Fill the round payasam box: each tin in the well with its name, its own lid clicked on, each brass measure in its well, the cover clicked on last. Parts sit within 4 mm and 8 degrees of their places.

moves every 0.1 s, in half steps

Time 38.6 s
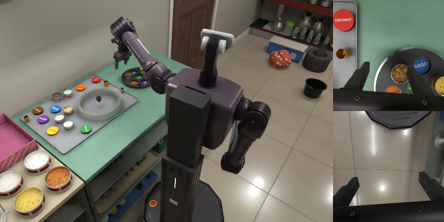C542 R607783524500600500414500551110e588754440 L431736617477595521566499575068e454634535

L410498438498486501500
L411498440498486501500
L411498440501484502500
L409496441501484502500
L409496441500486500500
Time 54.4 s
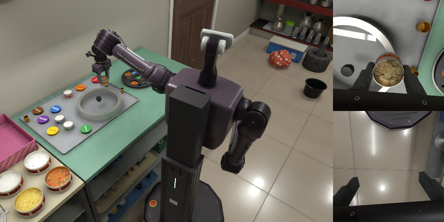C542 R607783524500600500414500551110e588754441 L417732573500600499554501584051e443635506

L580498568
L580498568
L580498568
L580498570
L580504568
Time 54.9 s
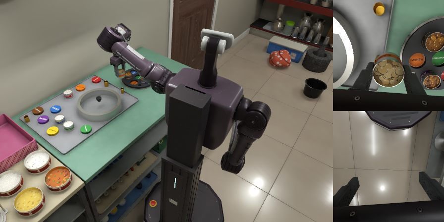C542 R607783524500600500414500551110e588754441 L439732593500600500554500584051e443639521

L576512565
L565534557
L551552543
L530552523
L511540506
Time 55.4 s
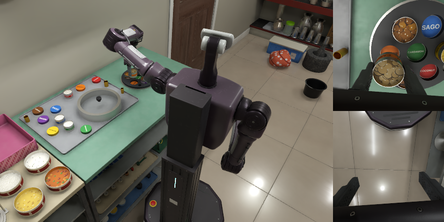C542 R607784524500600500414500551110e588754440 L455743607500600499554501584051e444648537

L502520499
hold
hold
L501528497
L501556497
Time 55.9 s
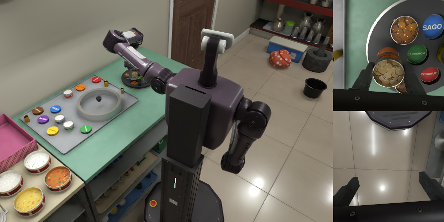C542 R608783524500600500414500551110e588754440 L455748607500600500554500584051e444651538

L501548497
L501522497
L502510495
L500512496
L499510498
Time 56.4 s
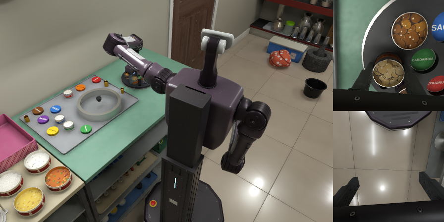C542 R607783524500600500414500551110e588754440 L455757607500600500554500584051e443656540

L499506498500500500510
L501502497500500500507
hold
hold
hold
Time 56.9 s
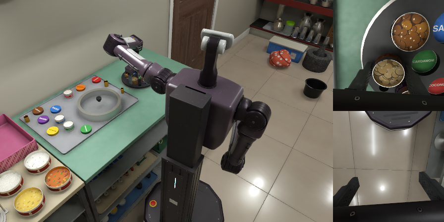C542 R607783524500600500414500551110e588754440 L455758607500600500554500584058e443657540

hold
hold
hold
hold
L501474497
L499446496
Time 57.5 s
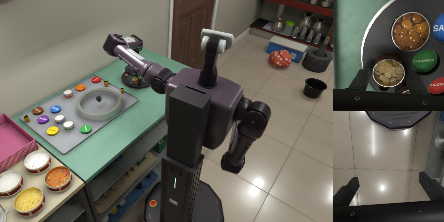C542 R607783524500600500414500551110e588754440 L455756607500600500554500584058e443655540

L488422492
L473414487500500500510
L440434478500498500500
L411466470500496500500
L401488465500496500500
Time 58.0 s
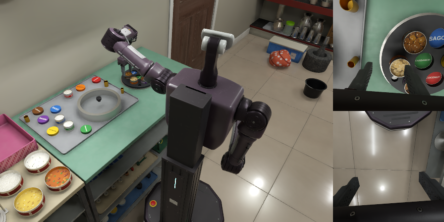C542 R608784524500600500414500551110e588754440 L443739603500600500553500585062e443645531

L400496461500496500500
L401498454500496500500
L403496449500496500500
L408498443501496502500
L412498437501496502500
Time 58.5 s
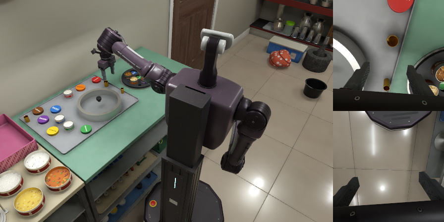C542 R607783524500600500414500551110e588754440 L415739591500600500550500587068e441642523

L416498432500496500500
L420498426
L426498419501496502500
L431498415
L438498410500496500500
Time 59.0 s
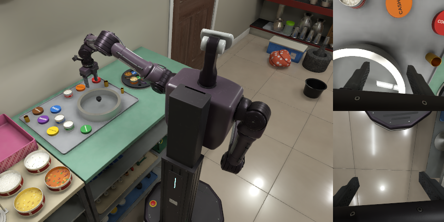C542 R607783524500600500414500551110e588754441 L394739570500600501547499588068e440640513

L445498406498496501500
L452498403498496501500
L460498400500496500500
L466498395500496500500
L470496394500496500500
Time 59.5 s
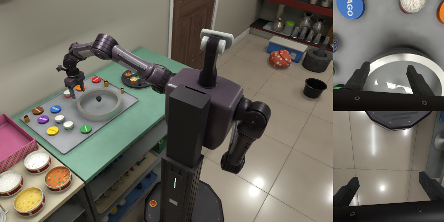C542 R607783524500600500414500551110e588754441 L382739546500600500544500590068e440638501

L478498393
L486498396501496502500
L492498411
L496500429500498500500e514482491
L498500439e521466528
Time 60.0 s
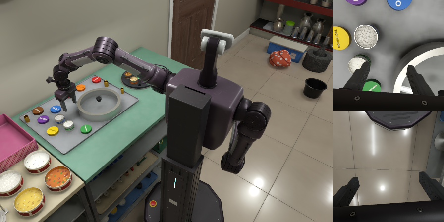C542 R607783524500600500414500551110e588754441 L377739517500600501541499591068e444634490

L500502434498498501500e522468534
L502510420498496501500e511486517
L501520425e500500504
L499530451e490512502
L500530478e487516501
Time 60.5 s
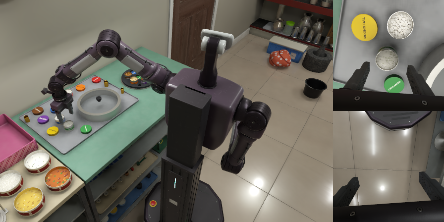C542 R607783524500600500414500551110e588754441 L377743500500600500539500592068e446631495

Le492510501
L502500499500498500500
hold
hold
L502520499
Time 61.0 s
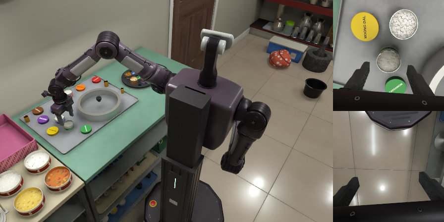C542 R607783524500600500414500551110e588754441 L377746499500600500538500592068e445632494

L502542499
L500550500
L500546500501500502476
L502528499
L504508499
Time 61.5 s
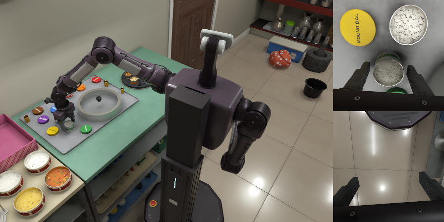C542 R607783524500600500414500551110e588754441 L377757499500600500538500592068e441638494

hold
L501498497
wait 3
L500500500500500500492
hold
hold
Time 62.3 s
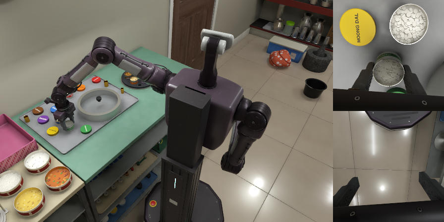C542 R607783524500600500414500551110e588754441 L377757499500600500538500592051e441638494

L502476499
L501448502
L504424516
L506416538
L509436567
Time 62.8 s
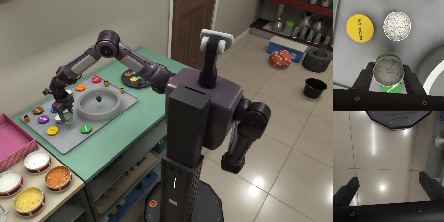C542 R607783524500600500414500551110e588754441 L377743504499600500538500592051e447630496

L509466591
L511488603
L515496606
L520498604
L526498601
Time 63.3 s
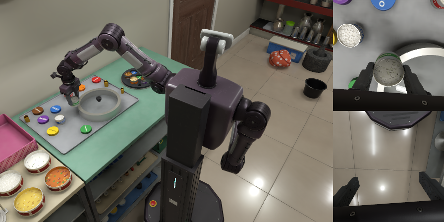C542 R607783524500600500414500551110e588754441 L381738532500600500538500592051e448629506

L532498599
L536498600
L542498598
L545498594
L550496592
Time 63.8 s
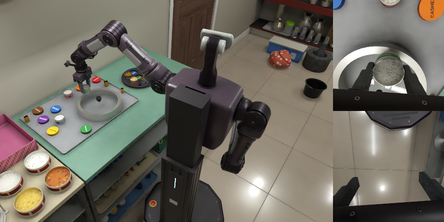C542 R607783524500600500414500551110e588754441 L391738560500600500538500592051e449630517

L554496591
L559498587
L563498585
L566498582
L571498578
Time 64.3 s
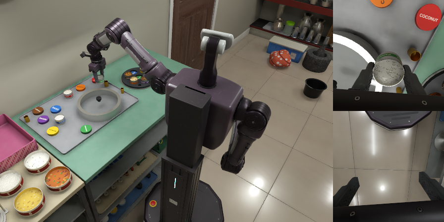C542 R607783524500600500414500551110e588754441 L407738585500600500538500592051e451632527

L575496574
L578496571
L581498567
L583498565
L587498561
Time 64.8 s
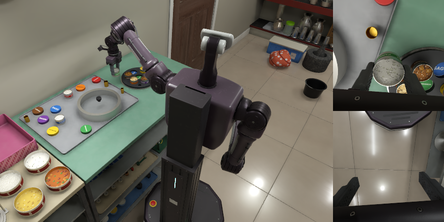C542 R607783524500600500414500551110e588754440 L427738603500600500538500592051e456634538

L592496555501502497500
L594496550
L593498548e537504541
L589508543e538508543
L582518535e530518540
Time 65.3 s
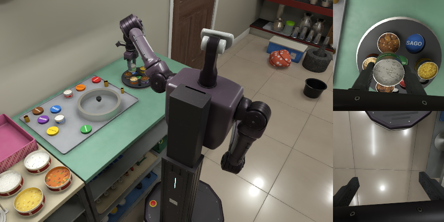C542 R607783524500600500414500551110e588754440 L452739619500600500539500592051e465635548

L554528522
L524530508
L507518502
hold
hold
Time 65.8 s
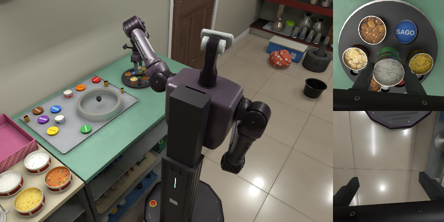C542 R607783524500600500414500551110e588755440 L462745624501600500539500592051e466639552

hold
L502528495
L502554495
L501546497
L500522500
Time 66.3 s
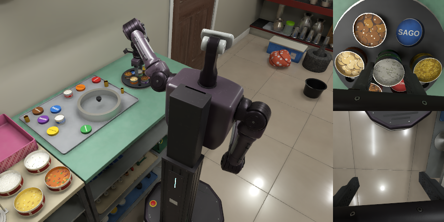C542 R607783524500600500414500551110e588755440 L462754623501600500539500592051e466643555

L500512496
L502510495
L501510497
L501508497500500500510
L501502497500498500507
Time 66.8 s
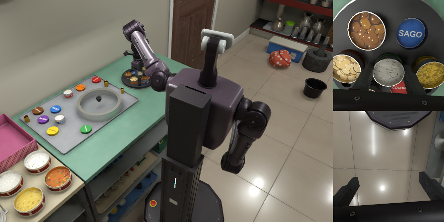C542 R607783524500600500414500551110e588755440 L462757623500600500539500592051e465645556

hold
L501500497500500500500
hold
hold
hold
hold
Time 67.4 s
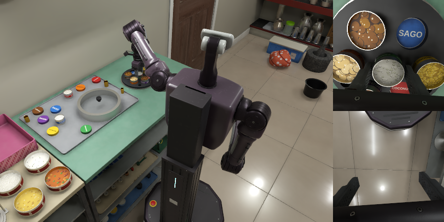C542 R607783524500600500414500551110e588755440 L463758623500600500539500592058e465645556

L500474496
L500448496
L495424491
L486412480500498500510
L465424460500496500500
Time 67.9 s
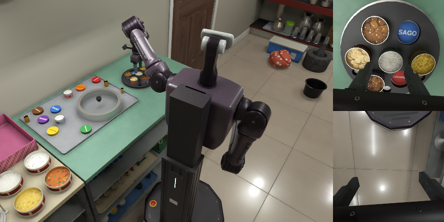C542 R608784524500600500414500551110e588755440 L461743622500600500538500592058e465637550

L446448437500496500500
L435474424500494500500e472472442
L429490422498492501500
L429498420498492501500
L431498419500494500500
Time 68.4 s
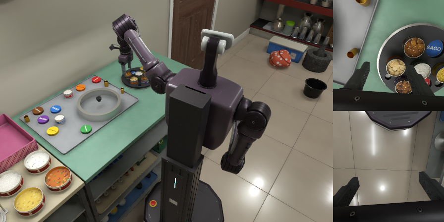C542 R607783524500600500414500551110e588754440 L443736602500600500532500595068e457630533

L431498419500494500500
L431498419499494503500
L431498419499494503500
L431498421500492500500
L429498420500492500500e497490465
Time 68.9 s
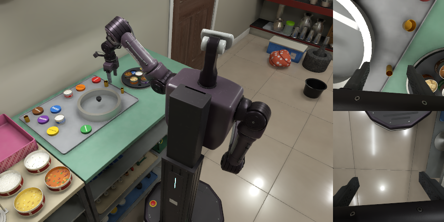C542 R607784524500600500414500551110e588754441 L424736581500600500526500597068e453627518

L429498420500494500500
L431498421500494500500
L431498421500492500500
L429498420498492501500
L429498420498494501500
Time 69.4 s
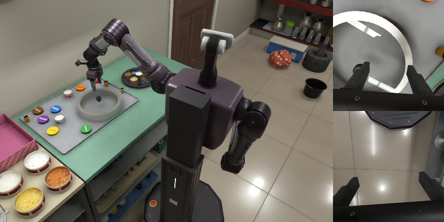C542 R607783524500600500414500551110e588754441 L404736559500600500519500598068e451625509

L431498419501494502500
L431498419501492502500
L429498420500492500500
L429498422500494500500
L431498419500494500500
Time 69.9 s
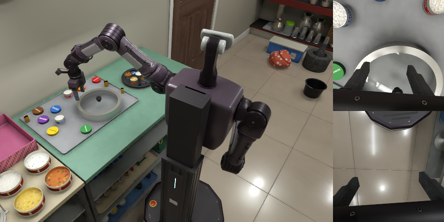C542 R607783524500600500414500551110e588754441 L384736537500600500513500599068e448628504

L431500419500494500500
L431500419501492502500
L432502423501492502500
L439518429498494501500
L447534441498496501500
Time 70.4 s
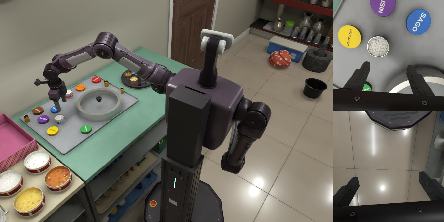C542 R607783524500600500414500551110e588754441 L367737518500600500507499600068e441637500

L467540465
L487536483501498502500
L500520494
hold
L502498499
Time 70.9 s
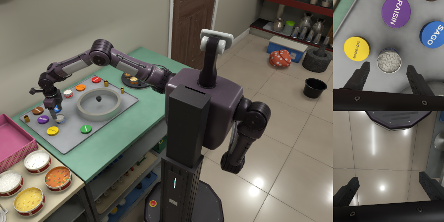C542 R607783524500600500414500551110e588754441 L361746511500600500505500600068e437644499

hold
L502504499
L503520501
L503538501
L502548499
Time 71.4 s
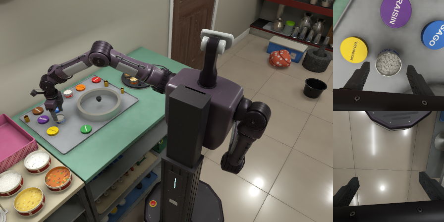C542 R607783524500600500414500551110e588754441 L361750511500600500505500600068e435646499

L502546499500500500476
L502528499
L501510497
hold
hold
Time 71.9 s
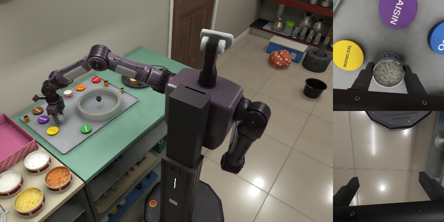C542 R607783524500600500414500551110e588754441 L361757511500600500505500600052e433650500

hold
hold
L502498499500500500493
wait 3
L502474499
L503446503
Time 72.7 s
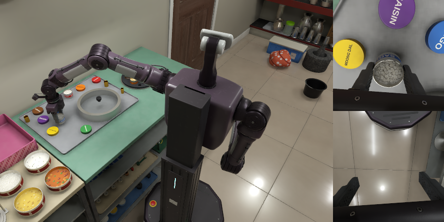C542 R607783524500600500414500551110e588754441 L361754512500600500505500600051e434649500

L513422512500504500500
L523412527500506500500
L538420548500510500500
L549438567500514500500
L558458579499516498500
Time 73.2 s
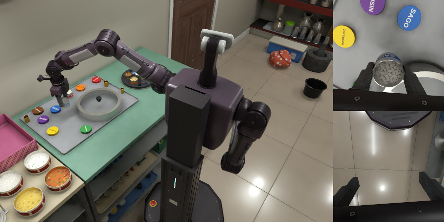C542 R607783524500600500414500551110e588754441 L370734524499600500514501599051e443634503

L562474583501516497500
L564488585502516499500
L564494585502518499500
L564498585500518500500
L563498585500516500500
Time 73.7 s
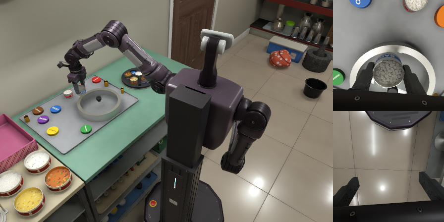C542 R607783524500600500414500551110e588754441 L388732549500600499530501595051e450627509

L563498585502518499500
L563498585502518499500
L564498585500516500500
L564498585500516500500
L564498585502518499500
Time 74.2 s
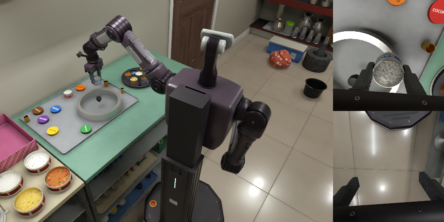C542 R607783524500600500414500551110e588754441 L404732571500600499544501590051e454625519

L564498585502518499500
L563498585502518499500
L563498585500518500500
L562496583500516500500
L564496585502516499500
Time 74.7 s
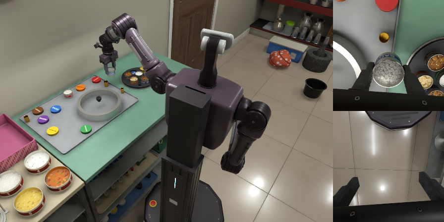C542 R607783524500600500414500551110e588754440 L423732598500600499560500580051e458628532

L564496585502518499500
L564498585500518500500
L564498583500518500500
L564498585502518499500
L563502585502516499500
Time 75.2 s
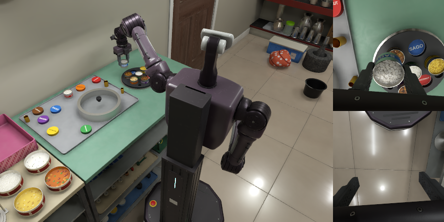C542 R607783524500600500414500551110e588754440 L440732623500600499573500568051e466634548

L560510580502516499500
L552532568502516499500
L540552553502512499500
L524554529
L508540510
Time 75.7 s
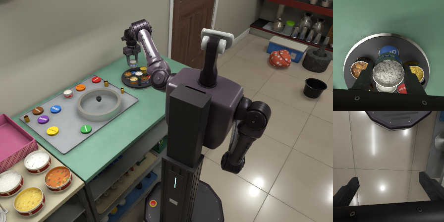C542 R607784524500600500414500551110e588754440 L451744638500600499579500561051e474646561

L502518499
hold
hold
hold
L501528497500502500500
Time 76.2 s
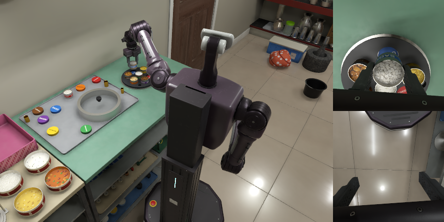C542 R607783524500600500414500551110e588754440 L451746638500600500579500561051e473647562

L500554496
L499546496
L501522497
L502512495
L502510495
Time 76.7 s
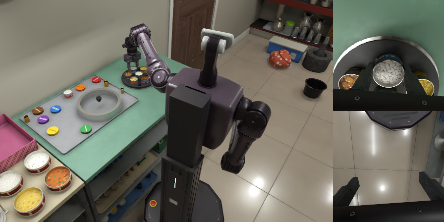C542 R607783524500600500414500551110e588754440 L451756638500600500580500560051e472653564

L501508497
L499506498500500500510
L499502498500500500507
hold
hold
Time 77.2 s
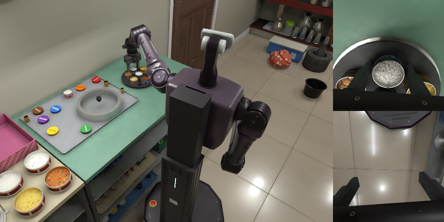C542 R607783524500600500414500551110e588754440 L451758638500600500580500560061e473654565

L500498496
hold
hold
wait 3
L501474497
L500448496
